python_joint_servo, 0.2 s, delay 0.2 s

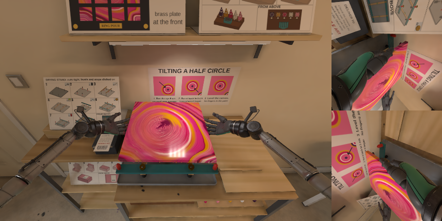R joints 28 42 -35 76 103 -34 91, 613 -199 214, 49 86 14, 43 -10 -90, 15, tips 69 88 87, 30 114 118, 6 122 125, -19 114 119, -42 96 103. L joints 25 40 -31 80 92 -33 99, 610 183 219, 51 -85 14, -43 -12 89, 16, tips 69 -87 87, 30 -114 118, 5 -122 125, -19 -115 119, -42 -97 103. Torso joints 443. Base. Head 0 38. Camera 88 0 665, 79 0 -62, 0 -100 0
right.servo_j([0.497, 0.739, -0.610, 1.322, 1.790, -0.590, 1.591])
right.gripper.move(0.015)
right.move_thumb(0.069, 0.088, 0.087)
right.move_index(0.030, 0.114, 0.118)
right.move_middle(0.006, 0.122, 0.125)
right.move_ring(-0.019, 0.114, 0.119)
right.move_little(-0.042, 0.096, 0.103)
left.servo_j([0.443, 0.703, -0.542, 1.399, 1.606, -0.583, 1.733])
left.gripper.move(0.016)
left.move_thumb(0.069, -0.087, 0.087)
left.move_index(0.030, -0.114, 0.118)
left.move_middle(0.005, -0.122, 0.125)
left.move_ring(-0.019, -0.115, 0.119)
left.move_little(-0.042, -0.097, 0.103)
torso.move(0.443)
base.move(0.000, 0.000, 0.000)
head.move(-0.001, 0.663)

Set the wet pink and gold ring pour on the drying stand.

right.servo_j([0.477, 0.686, -0.590, 1.247, 1.817, -0.600, 1.497])
right.gripper.move(0.014)
right.move_index(0.029, 0.114, 0.118)
right.move_middle(0.006, 0.119, 0.125)
right.move_little(-0.042, 0.096, 0.104)
left.servo_j([0.422, 0.652, -0.529, 1.327, 1.639, -0.569, 1.634])
left.gripper.move(0.014)
left.move_middle(0.006, -0.119, 0.126)
left.move_little(-0.042, -0.097, 0.104)
